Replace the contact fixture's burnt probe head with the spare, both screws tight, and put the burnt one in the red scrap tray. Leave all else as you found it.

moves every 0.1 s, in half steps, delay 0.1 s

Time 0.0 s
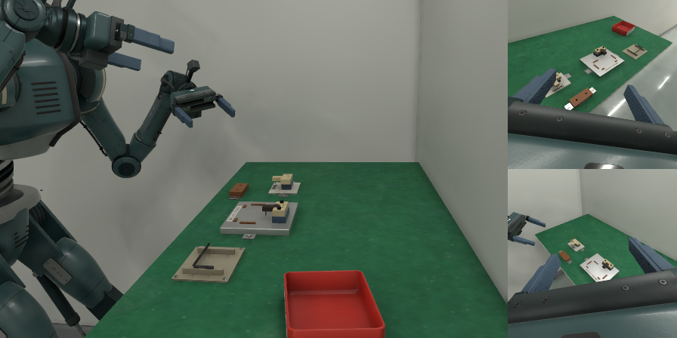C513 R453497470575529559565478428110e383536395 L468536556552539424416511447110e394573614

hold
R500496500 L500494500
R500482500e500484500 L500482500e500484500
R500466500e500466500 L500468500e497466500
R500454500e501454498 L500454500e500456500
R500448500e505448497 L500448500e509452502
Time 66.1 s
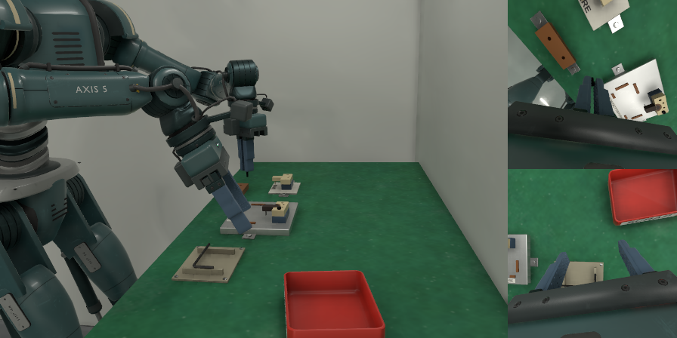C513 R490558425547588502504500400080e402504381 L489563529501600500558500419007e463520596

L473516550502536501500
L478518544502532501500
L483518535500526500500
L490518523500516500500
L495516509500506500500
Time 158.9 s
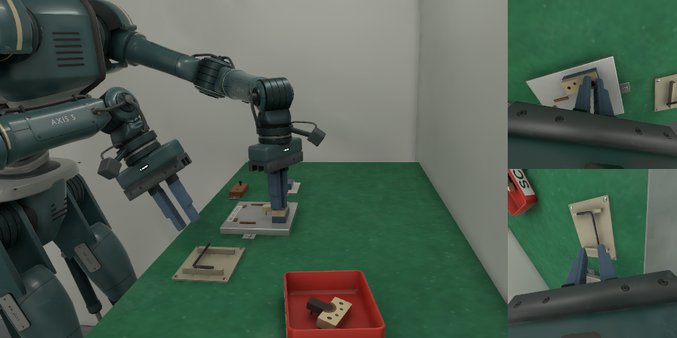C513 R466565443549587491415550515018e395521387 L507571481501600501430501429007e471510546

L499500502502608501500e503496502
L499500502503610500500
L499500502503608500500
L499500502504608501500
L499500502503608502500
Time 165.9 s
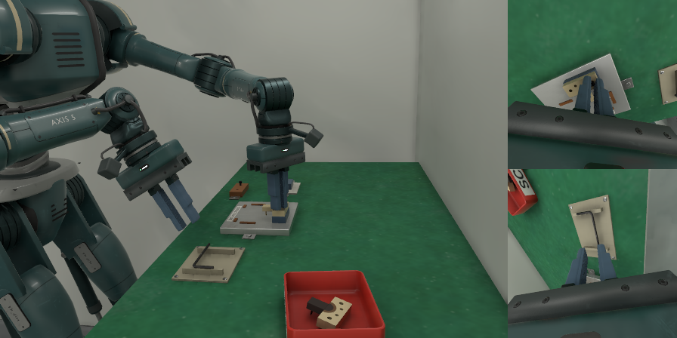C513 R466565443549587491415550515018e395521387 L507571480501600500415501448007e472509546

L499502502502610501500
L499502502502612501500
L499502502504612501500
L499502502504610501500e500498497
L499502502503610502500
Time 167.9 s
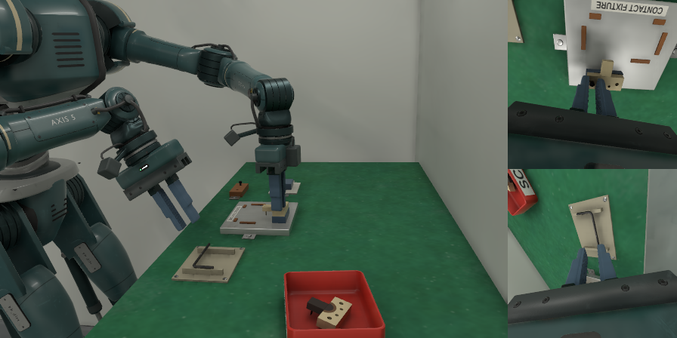C513 R466565443549587491415550515018e395521387 L506571481501600501521499598012e474504546

L500500500497390498500
L500500500497388498500
L500500500497388500500
L500500500497390500500
L500500500498390499500
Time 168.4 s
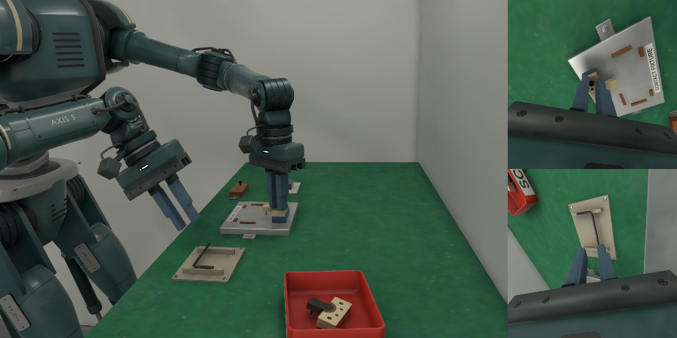C513 R466565443549587491415550515018e395521387 L506571481500600501427500568012e473506546

L500500500498388499500
L500500500498388499500
L500500500498390499500
L500500500498390499500
L500500500497390498500
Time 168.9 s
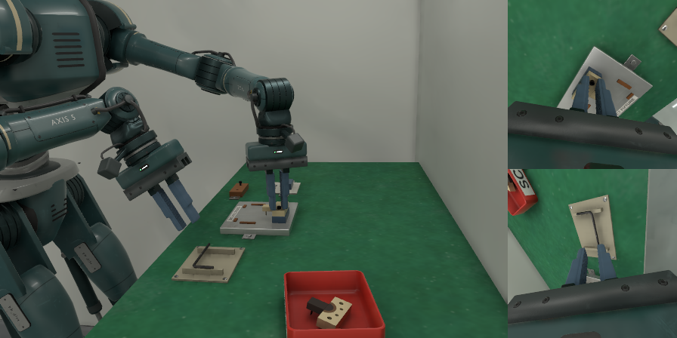C513 R466565443549587491415550515018e395521387 L506571481501600501404501473012e472508546

L500498500497388498500
L500500500497390500500
L500500500497390500500e492518497
L500500500498390499500
L500500500498390499500
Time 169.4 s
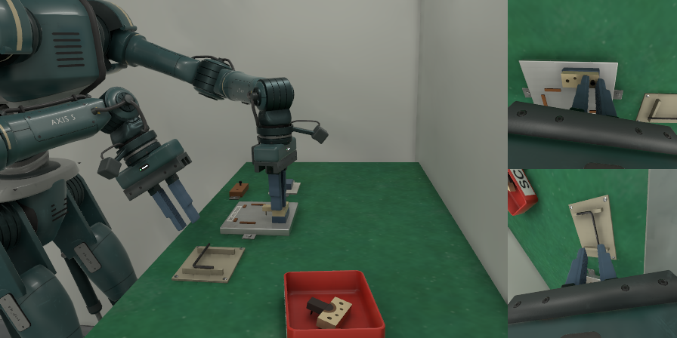C513 R466565443549587491415550515018e395521387 L506571481501600500474501404012e471511546

L500500500498388499500
L500500500498388499500
L498500499497392500500
L500500500497390500500
L500500500498390499500
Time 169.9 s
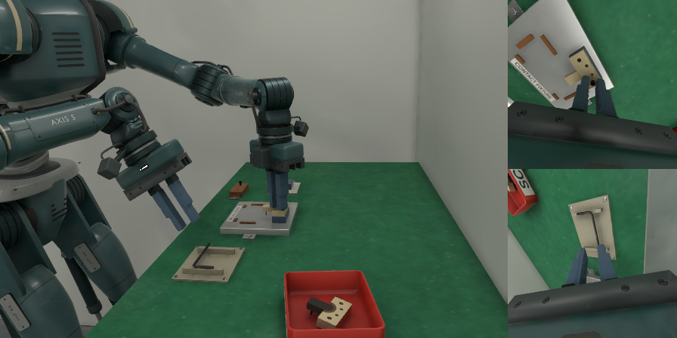C513 R466565443549587491415550515018e395521387 L506571481501600500576500435012e469515545

L500500500498388499500
L500498500498390499500
L500500500498398499500
L500500500498434499500
L500500500
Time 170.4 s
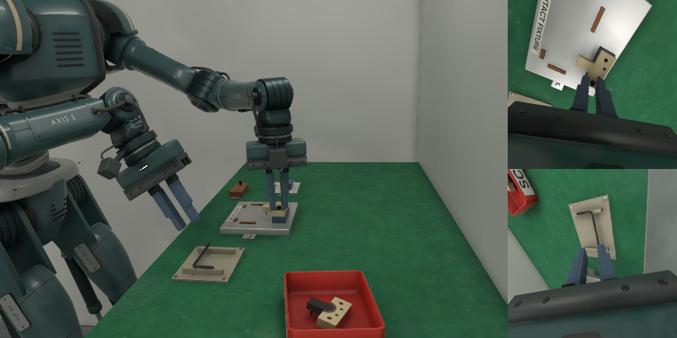C513 R466565443549587491415550515018e395521387 L506571481501600501599499516012e468518544

hold
hold
L500500500500500500488
hold
hold
hold
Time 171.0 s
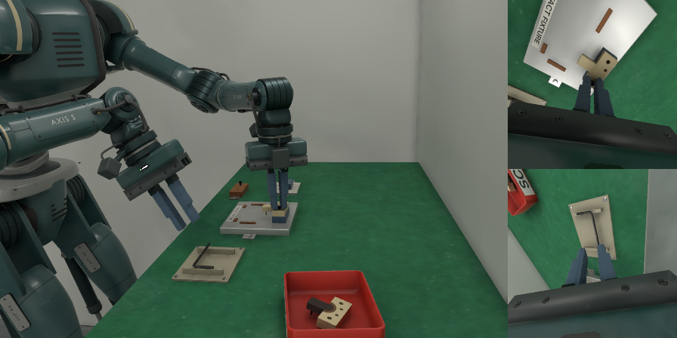C513 R466565443549587491415550515018e395521387 L506571481501600501598499520007e467518544

L498500499500526500500
L498500499502568501500
L498502499502598501500
L498502499502610501500
L498502499502612501500e504492501
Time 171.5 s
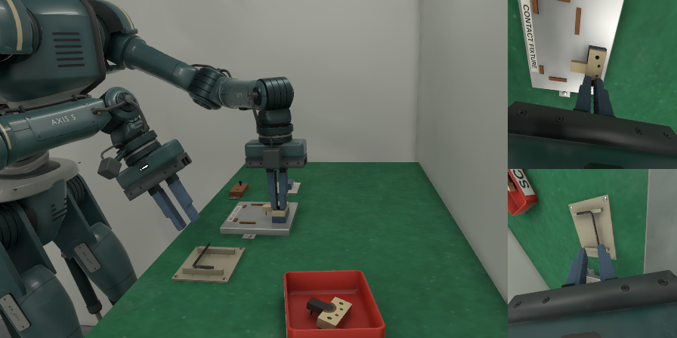C513 R466565443549587491415550515018e395521387 L506571481501600500595499468006e468516545

L498502499504610501500
L498502499504610501500
L497502500502612501500
L497502500502610501500
L497502500503610502500
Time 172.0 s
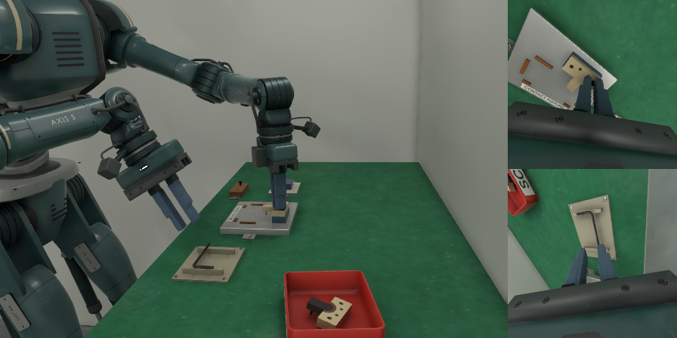C513 R466565443549587491415550515018e395521387 L507570481501600500520500402006e470513546

L497502500503610502500
L497502500503610502500
L497502500504610501500
L499502502503610500500
L498502503503610502500e502498501
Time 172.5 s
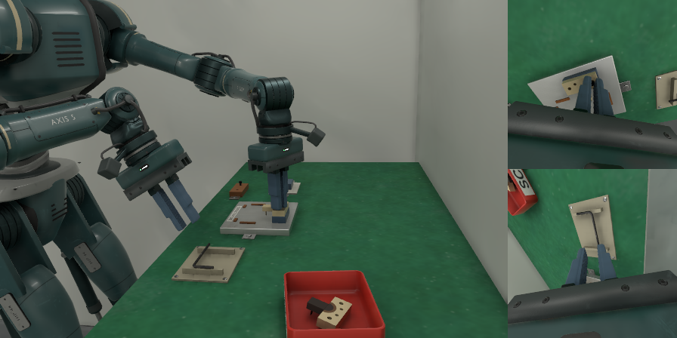C513 R466565443549587491415550515018e395521387 L507570480502600500420501440006e472509546

L498502503503610502500
L498502503503612502500
L499502502504610501500
L499502502504610501500
L499502502503610502500
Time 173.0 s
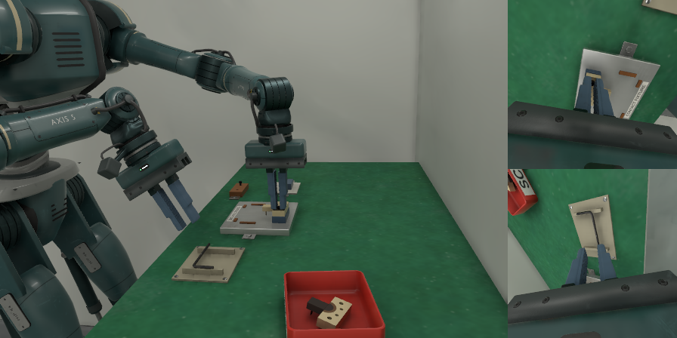C513 R466565443549587491415550515018e395521387 L506570480501600501407501537006e473507546

L500502503502612501500
L500502503502612501500
L500502503504610501500
L500502503504610501500
L500502503503610500500
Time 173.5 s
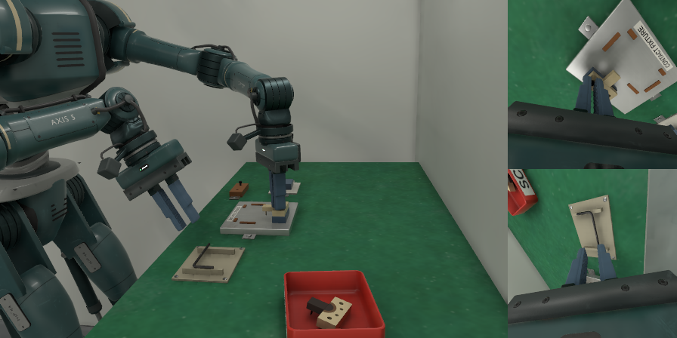C513 R466565443549587491415550515018e395521387 L506570480501600500485500599006e474504546

L502502501502610501500
L500502500504610501500
L500502500504610501500e498500496
L500502500503586500510
L500502500500542500506
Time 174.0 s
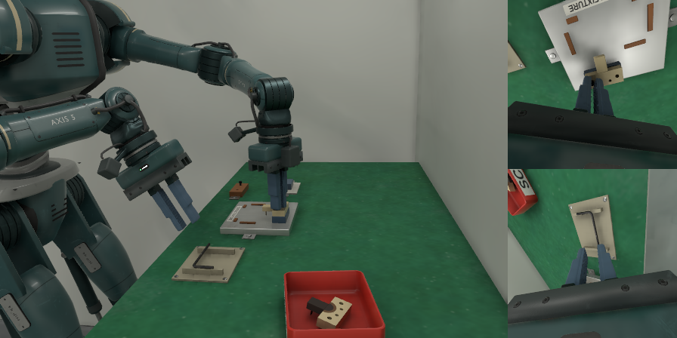C513 R466565443549587491415550515018e395521387 L506570481501600501568499573006e474503546

hold
L500500500500500500500
L500500500500476500500
L500500500500432500500
L500500500498400499500
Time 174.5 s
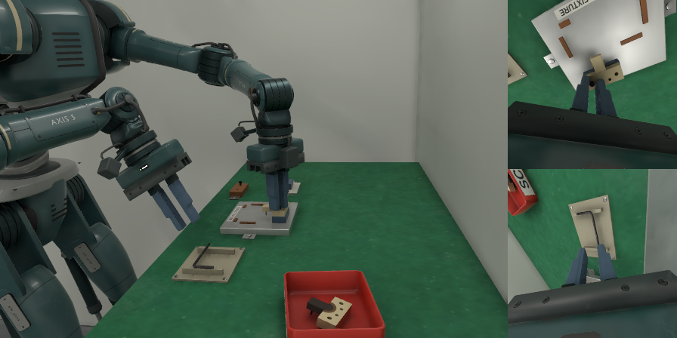C513 R466565443549587491415550515018e395521387 L506571481501600501566499575012e474503546

L500500500498390499500
L500500500498390499500
L501500498497390498500
L501500498497390498500
L500500500497390500500
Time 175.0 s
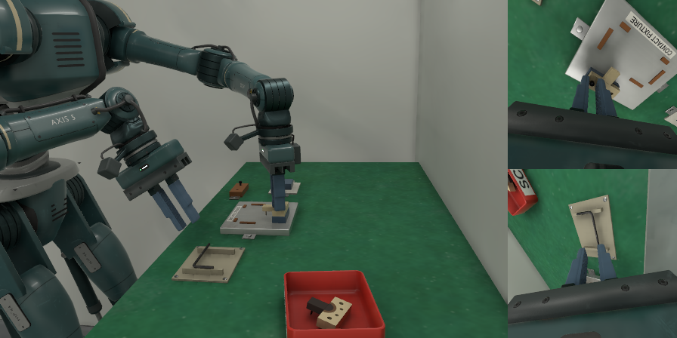C513 R466565443549587491415550515018e395521387 L506571481501600501471500596012e473505546

L500500500497390500500
L500500500498388499500
L500500500498390499500
L500500500498390499500
L500500500497390498500e496516502
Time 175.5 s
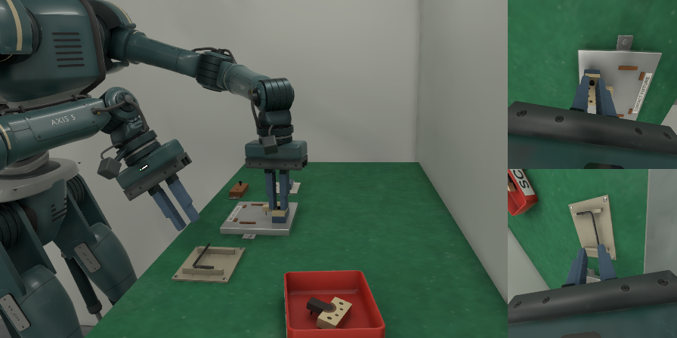C513 R466565443549587491415550515018e395521387 L506571481501600501401501514012e473507546

L498500499497390498500
L500500500498388499500
L500500500497390500500
L500500500497390500500
L500500500498390499500
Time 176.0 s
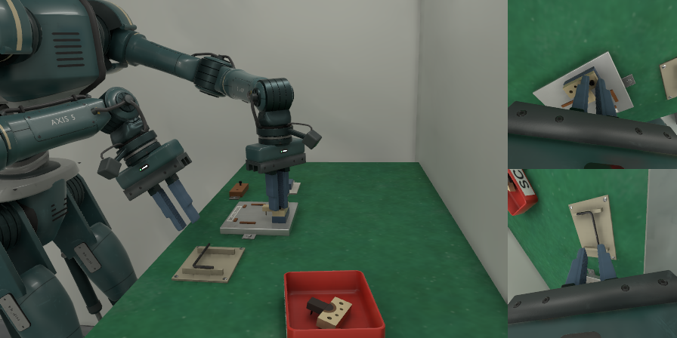C513 R466565443549587491415550515018e395521387 L506571481501600500437501423012e472510546

L500500500498390499500
L500500500498390499500
L500500500498390499500
L500500500498388499500
L500500500497390500500
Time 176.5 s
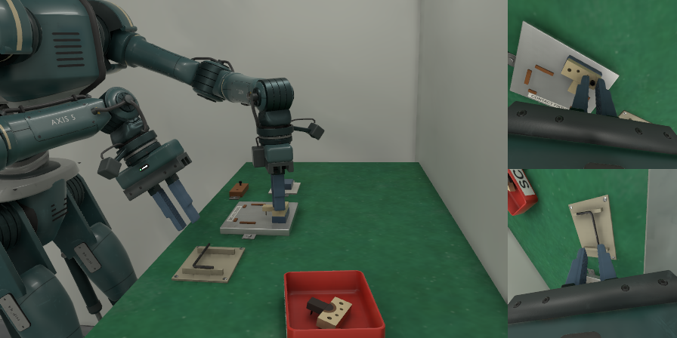C513 R466565443549587491415550515018e395521387 L506571481501600501523501403012e471512546

L500500500496390499500
L500500500498390499500
L500498500498388499500e489518494
L498500499498390499500
L500500500497390500500
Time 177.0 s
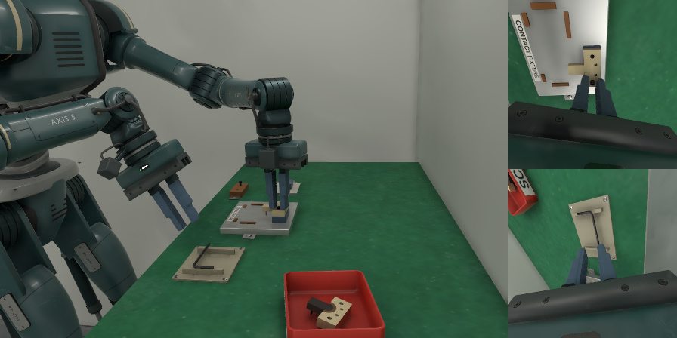C513 R466565443549587491415550515018e395521387 L506571481501600500595499470012e469516545

L500500500497412500500
L500500500500456500500
hold
hold
hold
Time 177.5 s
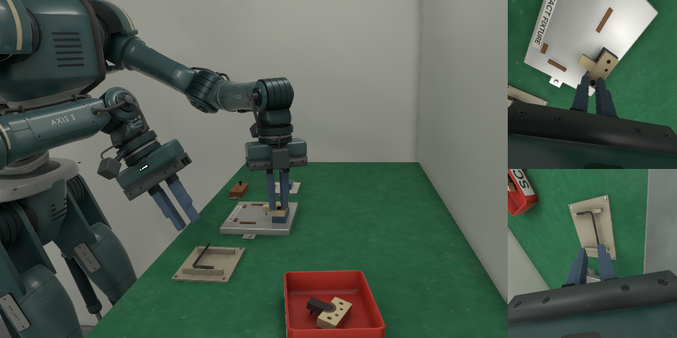C513 R466565443549587491415550515018e395521387 L506571481501600501598499519012e467518544

L500500500500500500488
hold
hold
hold
L500500500500524500500
L500500500502566501500
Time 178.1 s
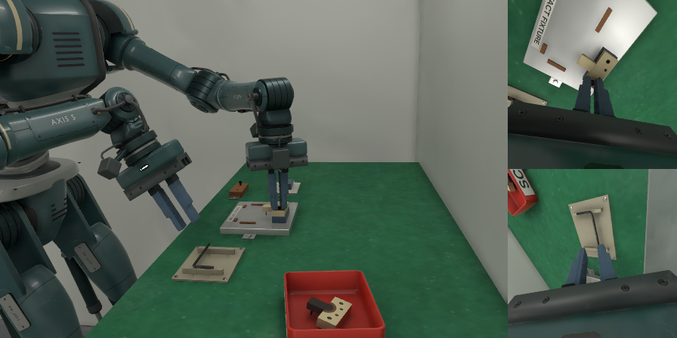C513 R466565443549587491415550515018e395521387 L506571481501600501598499519007e467518544

L500500500502596501500
L500500500502604501500
L500500500503604500500
L500500500503606500500
L498500499502606501500
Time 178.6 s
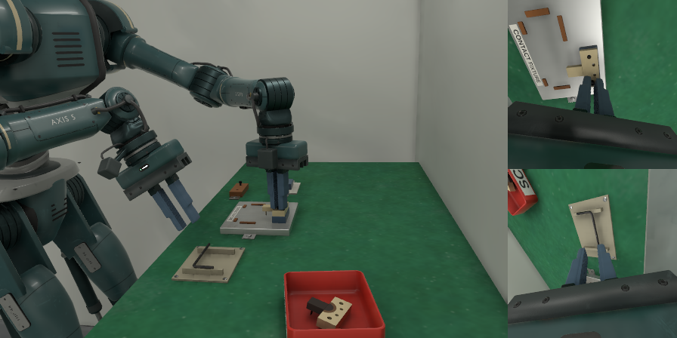C513 R466565443549587491415550515018e395521387 L506571481501600501582500443007e469515545

L499500502502604501500
L499502502502604501500
L499502502503606500500e503498500
L499502502503606500500
L499502502504604501500
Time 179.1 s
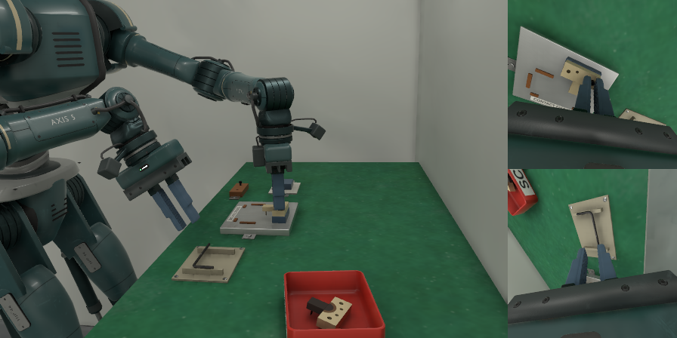C513 R466565443549587491415550515018e395521387 L507571481501600500488500401007e471512546

L499502502503604502500
L499502502503604502500
L499502502503604500500
L499502502503606500500
L499502502504606501500
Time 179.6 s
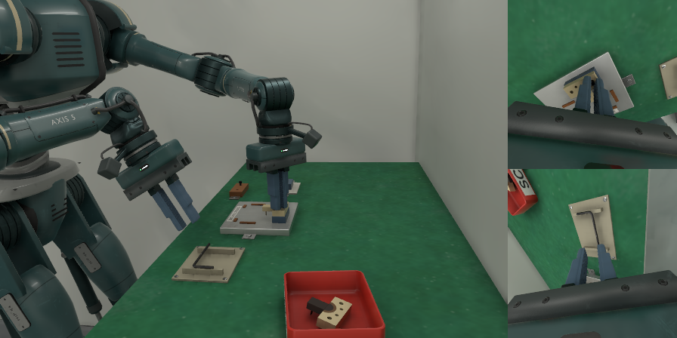C513 R466565443549587491415550515018e395521387 L507571481501600500416501446007e472509546

L499502502503606502500
L499502502502582501500
L499502502502540501500
L500502500502512501512
hold
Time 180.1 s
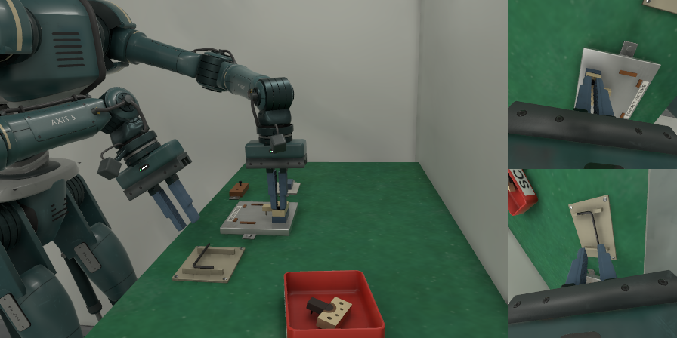C513 R466565443549587491415550515018e395521387 L507570481501600500402501519006e473507546

hold
hold
L500498500
L500496500
L500492500
L500486500
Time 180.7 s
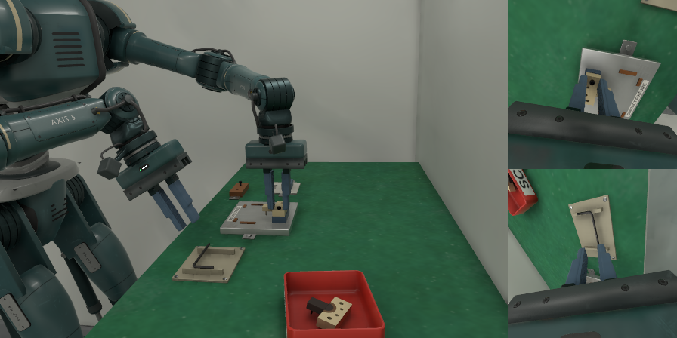C513 R466565443549587491415550515018e395521387 L506570481500600501402500520018e473506546

L500486500
L500488500
hold
hold
hold
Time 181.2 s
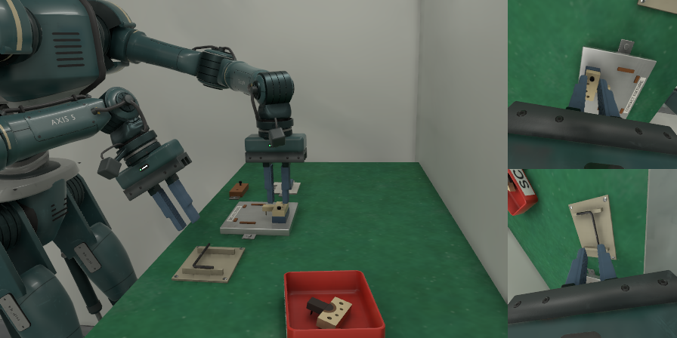C513 R466565443549587491415550515018e395521387 L506567481500600501402500520018e473505546

hold
L498498506498494499500
L496496515498488499500
L493494525500480500500
L490492535500470500500
L488490541500464500500
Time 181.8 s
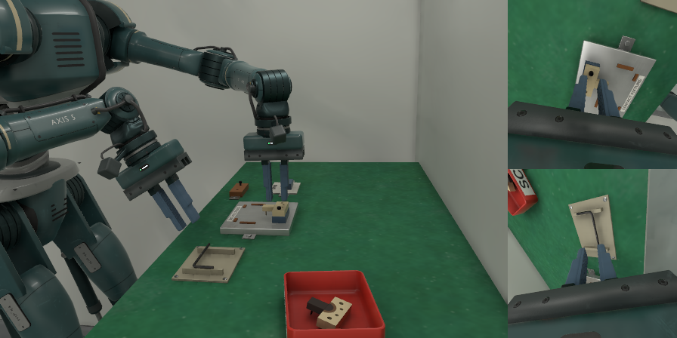C513 R466565443549587491415550515018e395521387 L505566485501600501400501508018e475506553

L487490543500464500500e503510548
L487490543500464500500
L487490543499462502500
L487492543499462502500
L487494546500462500500
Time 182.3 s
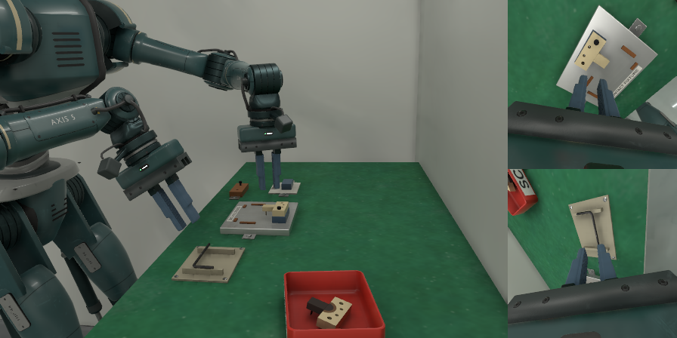C513 R466565443549587491415550515018e395521387 L502564495501600501403501477018e475507564

L488496544502464501500
L487498543502464501500
L487500543500462500500
L487500543500462500500
L488500544499462502500
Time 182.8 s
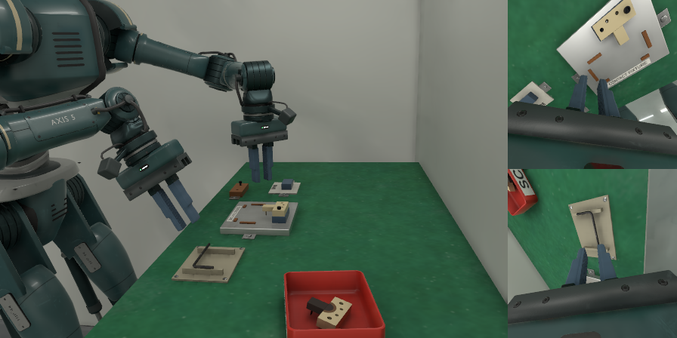C513 R466565443549587491415550515018e395521387 L498563507501600501416501445018e474509576

L487502543499464502500
L486502545500464500500
L487500543500462500500
L488500544500462500500
L488500544500464500500
